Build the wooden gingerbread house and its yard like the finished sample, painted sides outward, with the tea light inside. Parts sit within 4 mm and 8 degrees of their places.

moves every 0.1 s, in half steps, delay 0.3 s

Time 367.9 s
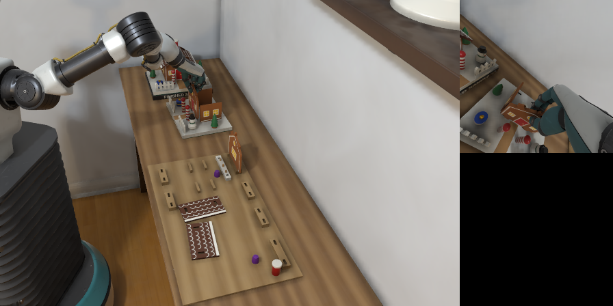C537 R474710619502600499593498536001t515538624i524554625m506554625r490543556l478542551e443623537

hold
hold
R498494500
hold
hold
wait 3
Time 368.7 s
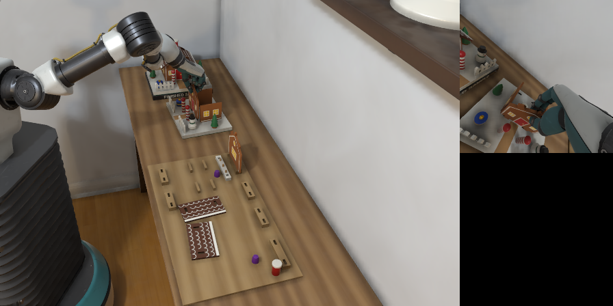C537 R474710619502600499593498536001t515538624i524554625m506554625r490543556l478542551e443623537

hold
R500496500
R504498500502500502500
R506500500
R504500500502498502500
hold
R498500498
R498500498
R498502498
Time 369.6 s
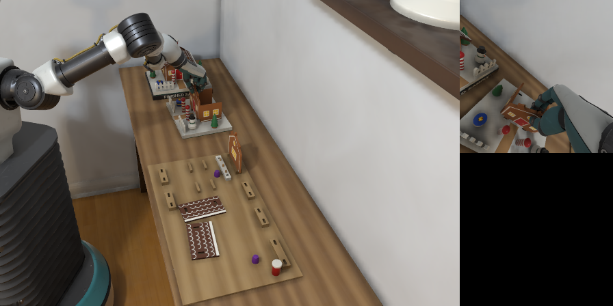C537 R476711619501600500593499536001t515538624i524554625m506554625r490543556l478542551e443623537

R498502498
R498504498
R496504498
R498504498
R498506500
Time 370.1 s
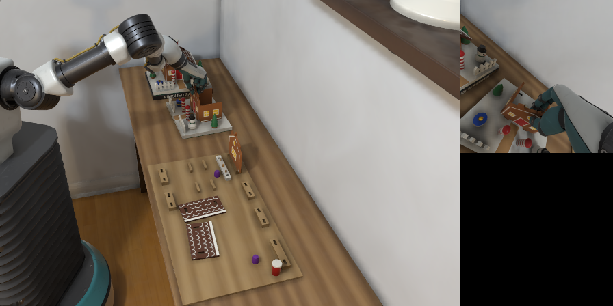C537 R476712619501600500593499537001t515538624i524554625m506554625r490543556l478542551e444624537

R498506500
R496504500
R496500498
hold
hold
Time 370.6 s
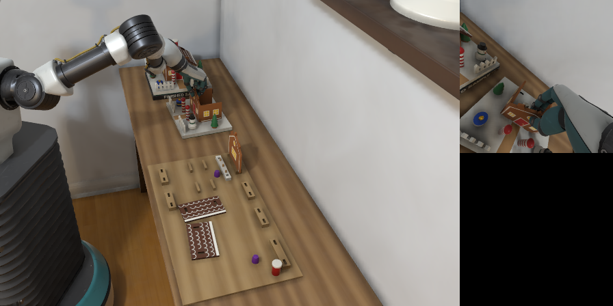C537 R476714619501600500593499536001t515538624i524554625m506554625r490543556l478542551e444625538

hold
Rt501507498i499497499m500497498
Rt501500500i500499500m500499500
Rt500498500i500502500m500502500
Rt500496500i500504500m500504500
Rt500496500i500504500m500504500
Rt500498500i500504500m500504500r500499501l500500501
R498496498t500499500m500503500r500498504l501498503
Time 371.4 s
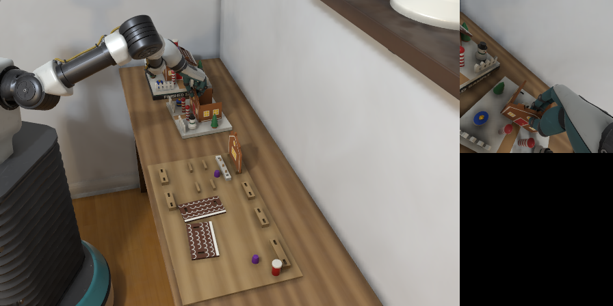C537 R476714619501600500593499536005t515536624i524556625m506556625r490543556l478542551e444625538

Ri500502500r500499503l501497504
R498492498t500496500i500504500m500504500r500499506l500499504
R498484498i500504500r500499505l500500503
R498468498r500500504l500500503
R498450498t500499500r500500502
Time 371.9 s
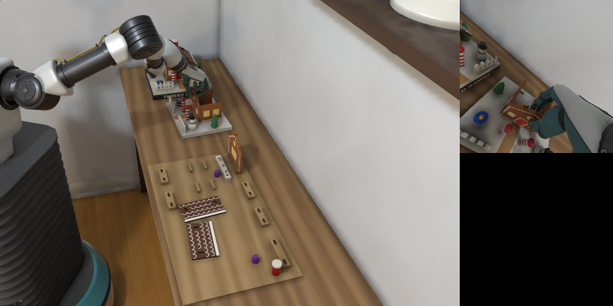C537 R476715619501600500593499537013t515533624i524561625m506561625r490541559l478539554e444625538

R500438494496498500500t500498500i500502500m500503500r500500502l500500502
R505436488490496499500i500502500l501500501
R513446481484492499500l501500501
R520462471476486497500
R522480463470482496500
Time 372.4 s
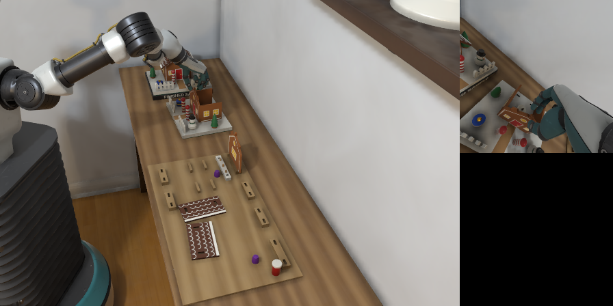C537 R476705619501600499593500537022t515528624i524565625m506565625r490541565l478540558e443622535

R526488459466482496500
R526494457466480498500
R524494457466480498500
R523496455466478500500
R522494457466478502500
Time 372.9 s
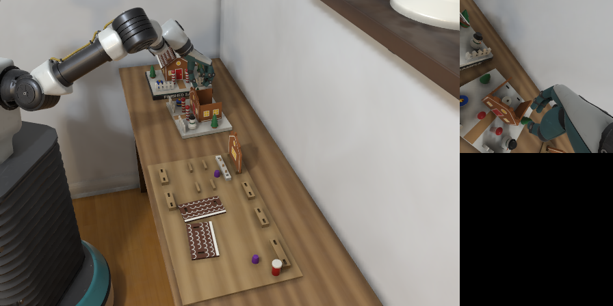C537 R482699610504597476587508548024t515528624i524566625m506567625r490541566l479539559e441618534

R518496457466478504500
R518494457466478506500
R516496457466478506500
R516494457467478508500
R512496457467476510500
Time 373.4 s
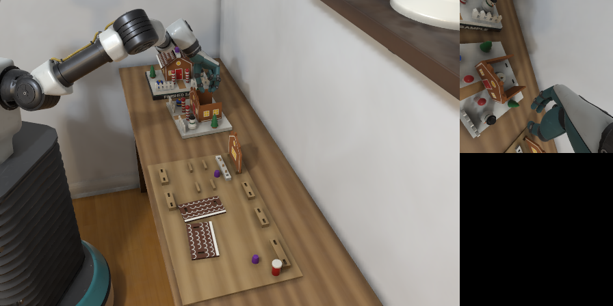C537 R488698599509586451577525559024t515528624i524566625m506567625r490541566l479539559e442619534

R512496459469476512500
R510496461469476514500
R510496461471476516500
R508496460471476516500
R508496460473476517500
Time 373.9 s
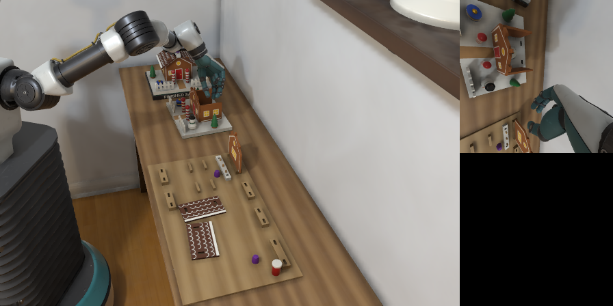C537 R493697588514571431561548563024t515528624i524566625m506567625r490541566l479539559e442621534

R506494462473476519500
R506496464475476521500
R504496466477474521500
R504496468479474523500
R504494468479476523500
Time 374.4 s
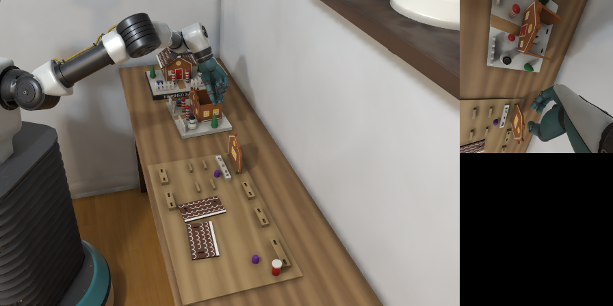C537 R496697578520555419539571559024t515528624i524566625m506567625r490541566l479539559e443622535

R504494468479476525500
R502494470481474525500
R502494472483474525500
R502496472484474527500
R499496474484476527500
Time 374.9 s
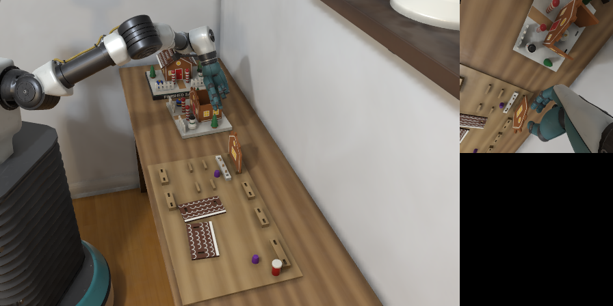C537 R498696570528545415511586549024t515528624i524566625m506567625r490541566l479539559e444624535

R499496476486474529500
R499496476486474529500
R499496476488474529500
R499496478490476530500
R497494480492476530500
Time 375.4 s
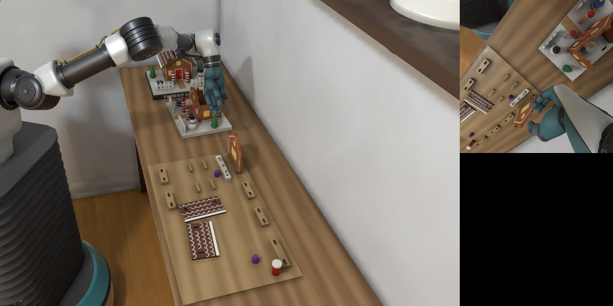C537 R499696565537542417480591537024t515528624i524566625m506567625r490541566l479539559e445625536

R497494482492474530500
R497494482494474530500
R497494484496474530500
R497494484498476532500
R495494484498476532500
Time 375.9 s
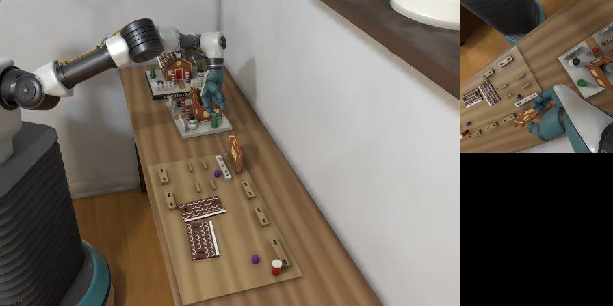C537 R499696560544546423450584522024t515528624i524566625m506567625r490541566l479539559e445626536

R495494484498476532500
R495494486500474530500
R495494488502474530500
R493494490504474532500
R493492490506476532500
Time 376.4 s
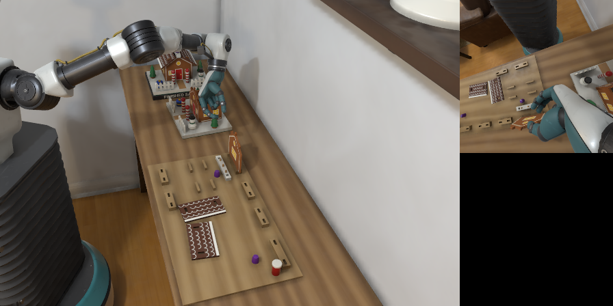C537 R499696557545557431426567507024t515528624i524566625m506567625r490541566l479539559e446627536

R490492491506476532500
R490494491506476530500
R490494491506476530500
R490494491508476531500
R490494493510476531500
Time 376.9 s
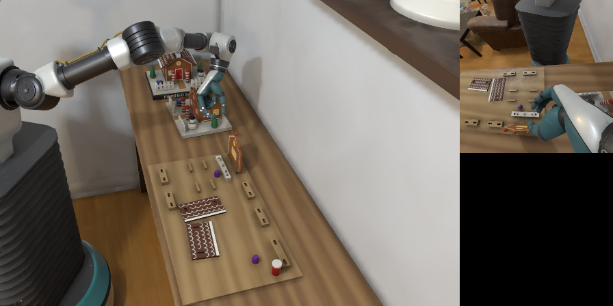C537 R498695556541572444411544491024t515528624i524566625m506567625r490541566l479539559e446628535

R490494495512476531500
R488494495514476529500
R488492497514476529500
R486494497514476529500
R488494497513478527500
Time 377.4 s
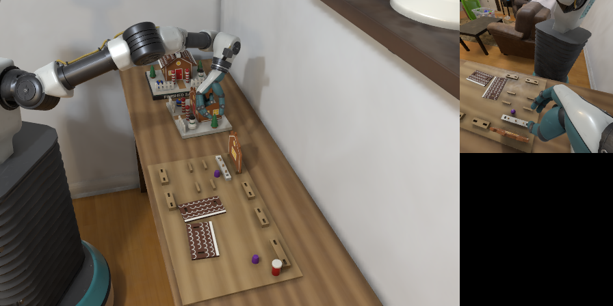C537 R496695555530586459406521474024t515528624i524566625m506567625r490541566l479539559e446628536

R488496497513480525500
R490494497509484521500
R492494498507490514500
R494496498504494508500
hold
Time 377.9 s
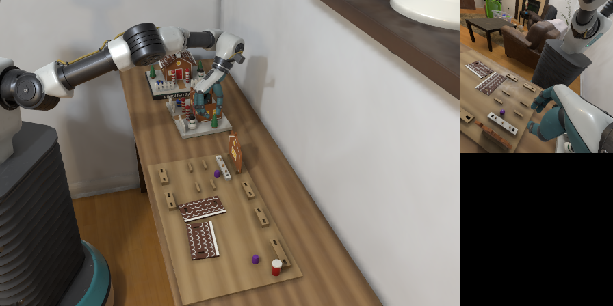C537 R494695556516595474409503458024t515528624i524566625m506567625r490541566l479539559e446629536

hold
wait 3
R494496496
hold
hold
hold
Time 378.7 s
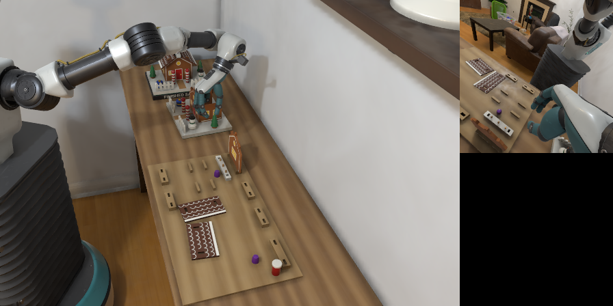C537 R493695556511597477411500454024t515528624i524566625m506567625r490541566l479539559e446629537

hold
B507497493
B517492481
B528486468
B535482461
B538481459
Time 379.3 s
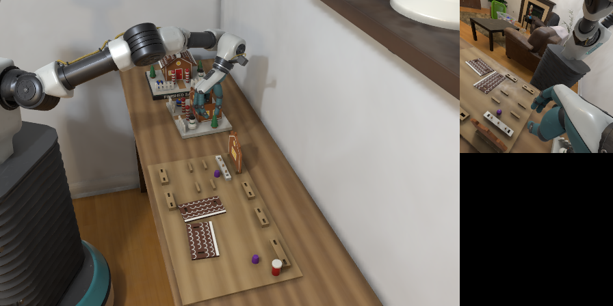C537 R493695555511597477411500455024t515528624i524566625m506567625r490541566l479539559e447629536

B534483462
B527487470
B515492483
hold
hold
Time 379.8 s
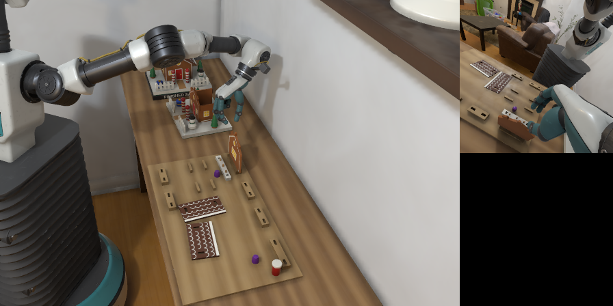C537 R511696548508597475406499467024t515528624i524566625m506567625r490541566l479539559e461629535

hold
hold
hold
hold
hold
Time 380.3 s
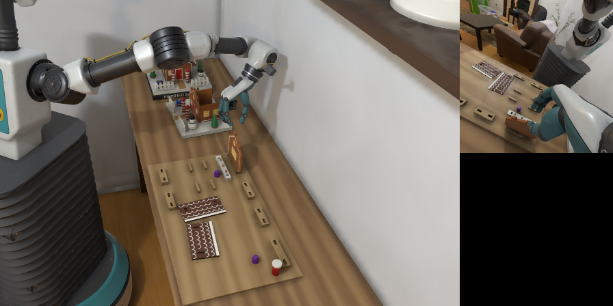C537 R513695544508597476405500470024t515528624i524566625m506567625r490541566l479539559e464629532

hold
R494500496
R496504496
R496510496
R496512496
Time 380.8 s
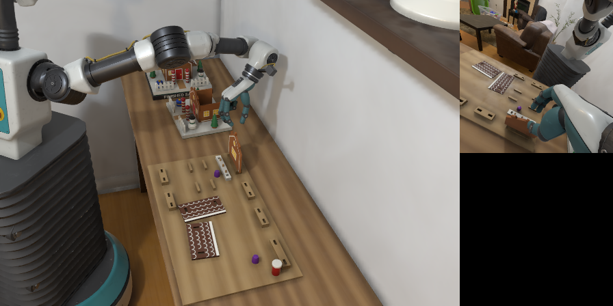C537 R513695545507597475405500470024t515528624i524566625m506567625r490541566l479539559e464629533

R494514496
R494512496
R496508498
R496502498
hold
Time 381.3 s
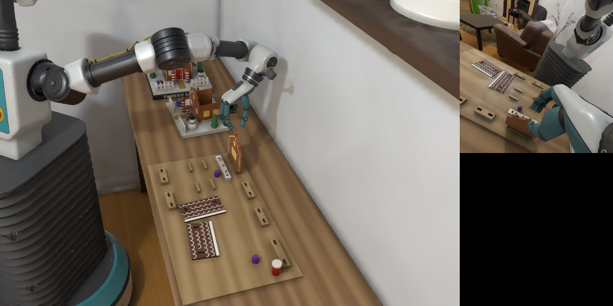C537 R513699544507597475405500470024t515528624i524566625m506567625r490541566l479539559e465631533

hold
R494504498
R496512498
R496526498
R496536498t500505500i500496500m500496500
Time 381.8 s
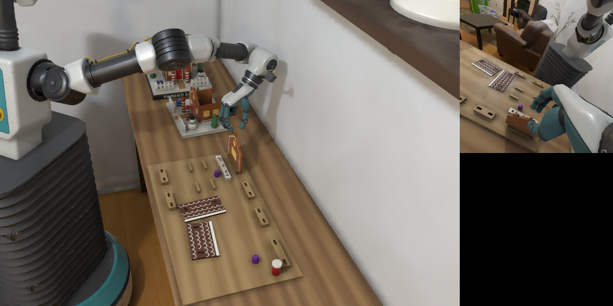C537 R514700544507597475405500470024t515528624i524566625m506567625r490541566l479539559e465631533

R496542498
R496540498i500496500m500496500
R496528500i500499500m500499500
R496514500500500498500t501507498i500497499m500497499r500500499l500500499
R494504498t500502500i500499500m500499500r500499500l500499500
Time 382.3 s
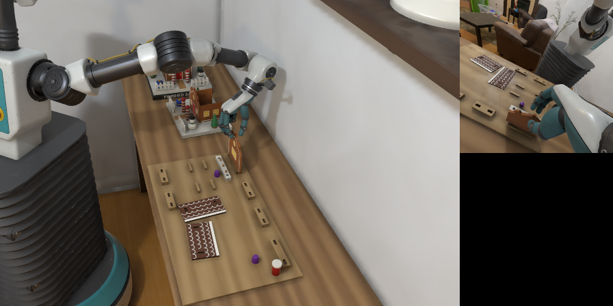C537 R514708544507597475405499470017t515531624i524563625m506564625r490541566l479539559e466634535

R494498498t501506498i499497499m500497499r500500499l500500499
Rt500496501i500502501m500501501r500500501l500500501
Rt500501500i500499500m500499500r499500500
Rt499500502i501498501m500497501r500500501
Ri500496500m500496500
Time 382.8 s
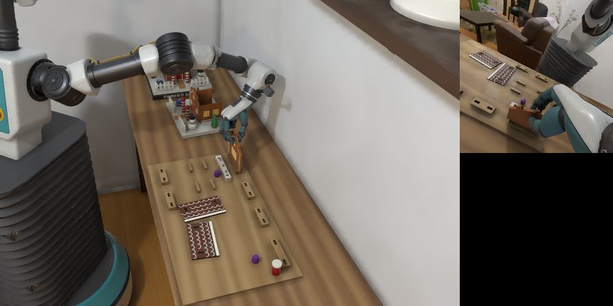C537 R514713544508596475405500470009t515536623i523560625m506561624r490540565l479539559e466636537

Rt500503500i500495500m500496500
Rt500506500i500495500m500495500
Rt500504500i500495500
Rt500504498i500498499m500499499
Rt501509496i499497498m500498498r500500498l500500499
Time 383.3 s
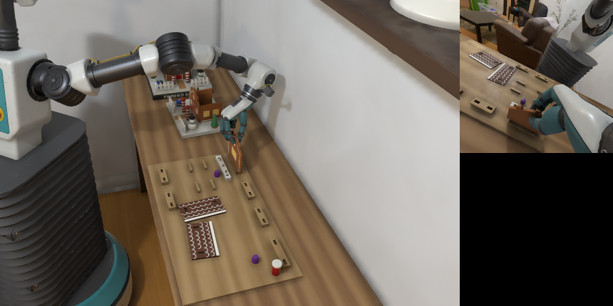C537 R514713544508597475405500470005t515537625i524557625m506557625r490540566l478539559e466636537

Rt502515494i498495497m499495497r500500497l501500497
Rt502515494i498493497m499494497
Rt502514495r500500497l501501497
Rr500500497
Rr500500497l500500498
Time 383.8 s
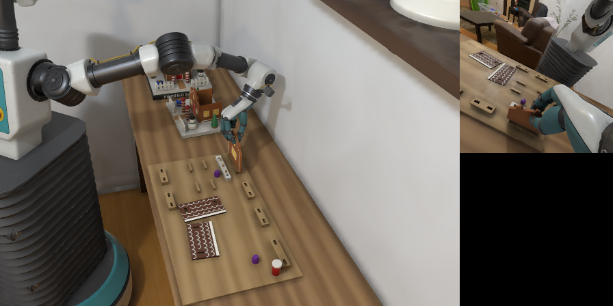C537 R514713544508597475405500470002t515539624i524555625m506556625r490540564l479539558e466636537

Rr500500497l500500498
hold
Rt501513495r500501497l500501498
R496494498
R496490498
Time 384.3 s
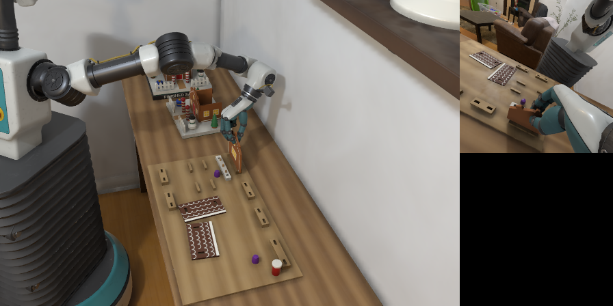C537 R514713544508597475405500470001t515539624i524555625m506556625r490540559l479540554e466636537

R496482498r499501499l500501498
R494472498
R494462498
R494456498r500501499
R494460498
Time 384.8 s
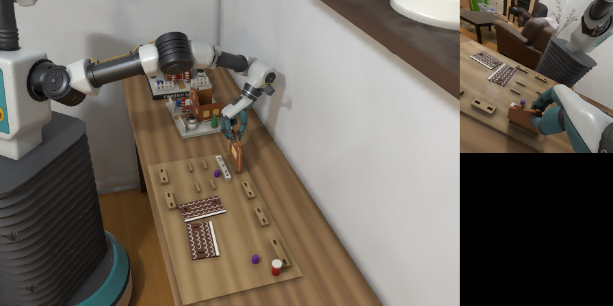C537 R514711544508596475405500470001t515539624i524555625m506556625r490542557l478541551e466635536

R494468498
R496478498
hold
hold
hold
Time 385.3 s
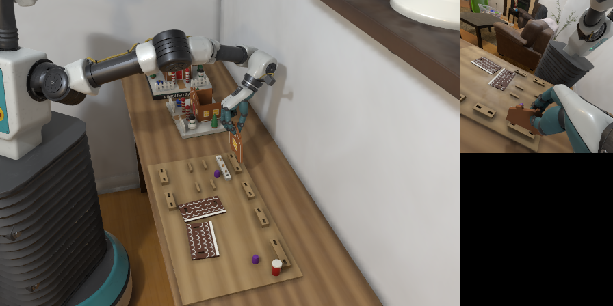C537 R513703544508597475405500470001t515539624i524555625m506556625r490543556l478542551e465632533

R492490502500506500500
R488484505500510500500
R481474509500518500500
R475466515500526500500
R469458520500534500500
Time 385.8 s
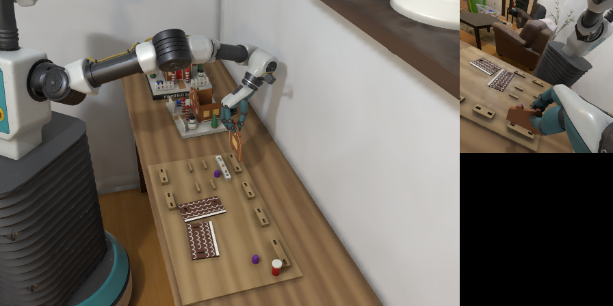C537 R513701545507596475404500473001t515539624i524555625m506556625r490543556l478542551e465631534

R465452524502540500500
R465450524500542500500
R465450524500542500500
R466452526500542502500
R466452526502542502500
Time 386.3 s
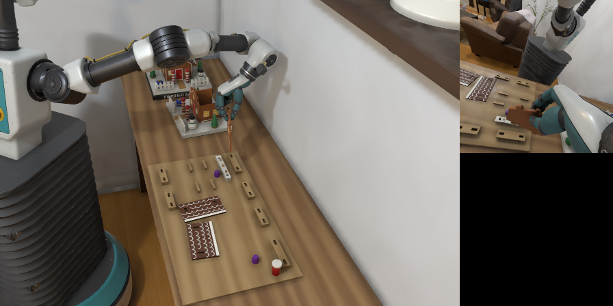C537 R507693550500597474400500498001t515539624i524555625m506556625r490543556l478542551e464628532

R468450526502542500500
R468450526500542500500
R470450526500542502500
R470452526500542502500
R472452528502542500500
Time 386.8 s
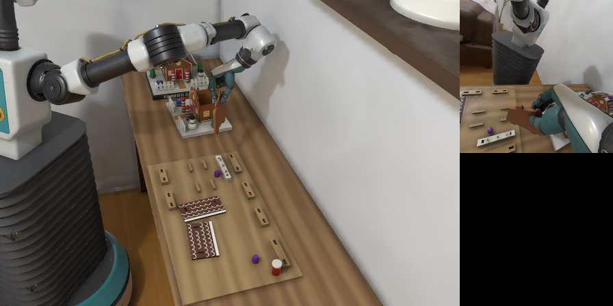C537 R499680558490597476407500537001t515539624i524555625m506556625r490543556l478542551e461624523

R474450529502542500500
R476450529500544500500
R478452531500544500500
R480452531500542500500
R480450533502542502500
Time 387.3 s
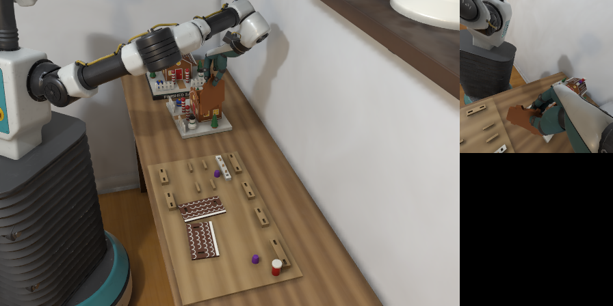C537 R493670564482597481424499565001t515539624i524555625m506556625r490543556l478542551e459623515

R482450533502542502500
R484454533502542500500
R488460533500542500500
R488468535500542500500
R490478535500542500500
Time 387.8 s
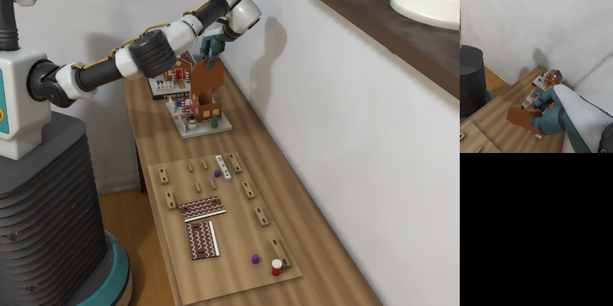C537 R489657574476596490456498590001t515539624i524555625m506556625r490543556l478542551e456622506

R492486538502542500500
R496492538502542500500
R496494540502542500500
R498496540502542500500t502512496i498492497m500493496
R498496542502542500500
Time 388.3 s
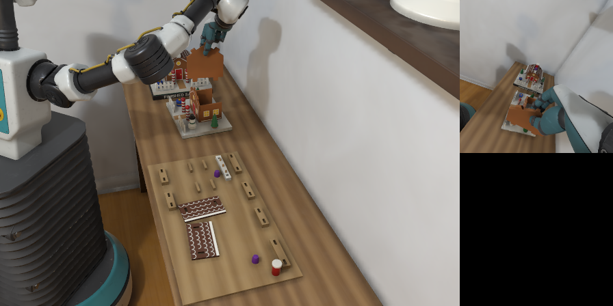C537 R487653583474596498487498599001t515539624i524555625m506556625r490543556l478542551e455623501

R502496542500542498500
R502496544500542498500
R504502544500542500500
R506510544502542500500
R510524545502544500500
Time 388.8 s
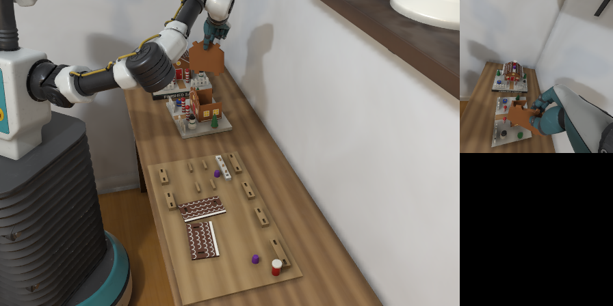C537 R488653594475597508523498597001t515539624i523555625m506555624r490543556l478542551e456627499

R509536547502542500500
R509546547500542500500
R509552547500542498500
R511554549500544498500
R513556549502544500500t501513496m499494498
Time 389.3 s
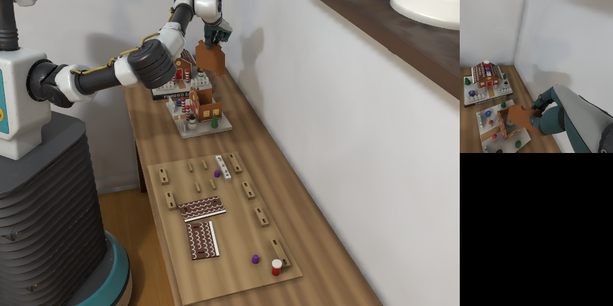C537 R491661607480596517559498581001t515539624i523555625m506555624r490543556l478542551e457626503

R513556549502544500500
R513556549502542498500
R513556547502540498500
R512558543502536500500
R508564533502530500500
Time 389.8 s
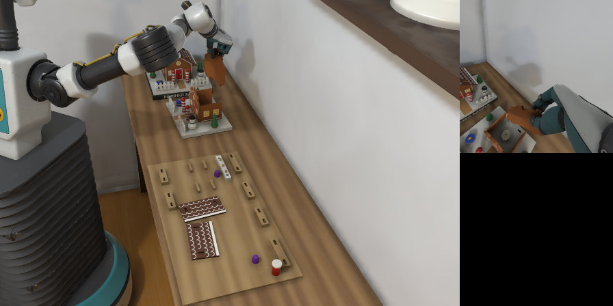C537 R495674618487597523582497557001t514539624i523555625m506555625r490543556l478542551e458621512

R507568524502522500500
R503572512502514500500
R502572504
R498570500
R498562500
